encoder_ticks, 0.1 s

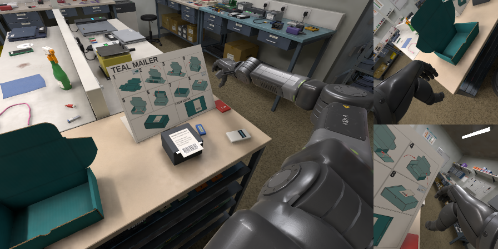R joints 24 83 -29 73 55 -19 34, 512 -705 140, 45 -21 -87, 79 -36 50, 71, tips 15 4 124, 21 90 125, 4 90 125, -12 90 121, -27 91 108. L joints 44 84 -37 122 92 -60 -5, 386 310 153, 1 0 -100, -77 64 0, 48, tips 15 -15 124, 21 -78 125, 4 -78 125, -12 -79 122, -27 -81 109. Torso joints 333. Base. Head -44 42. Camera 58 -59 551, 52 -52 -68, -70 -72 1
2324,2997,1716,2875,2673,1833,2431,71,15,4,124,21,90,125,4,90,125,-12,90,121,-27,91,108,2548,3000,1623,3432,3093,1362,1993,48,15,-15,124,21,-78,125,4,-78,125,-12,-79,122,-27,-81,109,333,0,0,2048,1546,2525

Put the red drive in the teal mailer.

2329,2985,1717,2869,2664,1831,2428,71,15,4,124,21,90,125,4,89,125,-12,90,121,-27,92,108,2548,3000,1623,3432,3092,1362,1993,47,15,-15,124,21,-78,125,4,-79,125,-12,-79,122,-27,-80,109,333,0,0,2048,1547,2525
